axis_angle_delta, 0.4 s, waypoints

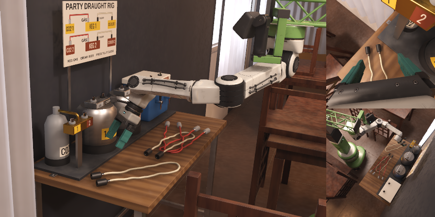R 936 253 143, 43 31 -85, 59 -81 0, 94. Camera 590 1581 696, 12 -95 -29, -99 -14 6

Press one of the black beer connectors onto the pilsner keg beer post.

position: 2.0 3.1 -7.4; rotation: 0.41 -0.07 0.91 1.4; gripper: 5.4
